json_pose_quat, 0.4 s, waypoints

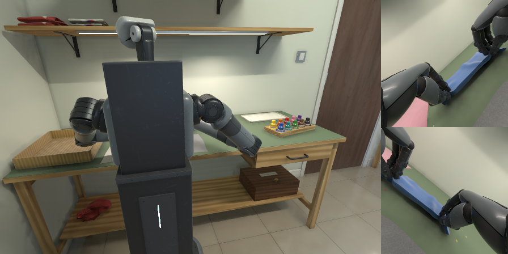R 566 -236 29, 37 3 -93, 93 6 37, 0, tips 17 44 123, 25 58 124, 6 53 126, -13 49 121. L 575 -61 35, 37 -12 -92, -88 26 -39, 0, tips 16 -38 124, 24 -51 125, 6 -49 125, -13 -47 121. Base. Camera -621 -19 489, 92 -17 -36, -19 -98 -2
{"right": {"position": [0.566, -0.236, 0.029], "rotation": [0.126, 0.670, 0.718, 0.138], "gripper": 0.000, "thumb": [0.017, 0.044, 0.123], "index": [0.025, 0.058, 0.124], "middle": [0.006, 0.053, 0.126], "ring": [-0.013, 0.049, 0.121]}, "left": {"position": [0.575, -0.061, 0.035], "rotation": [0.117, -0.588, 0.784, -0.162], "gripper": 0.000, "thumb": [0.016, -0.038, 0.124], "index": [0.024, -0.051, 0.125], "middle": [0.006, -0.049, 0.125], "ring": [-0.013, -0.047, 0.121]}, "base": [0.000, 0.000, 0.000]}

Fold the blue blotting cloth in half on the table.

{"right": {"position": [0.566, -0.237, 0.029], "thumb": [0.021, 0.069, 0.111], "index": [0.024, 0.046, 0.119], "middle": [0.006, 0.042, 0.121]}, "left": {"position": [0.575, -0.062, 0.036], "rotation": [0.117, -0.588, 0.784, -0.161], "thumb": [0.021, -0.066, 0.112], "index": [0.022, -0.033, 0.117], "middle": [0.006, -0.040, 0.120]}, "base": [0.000, 0.000, -0.001]}
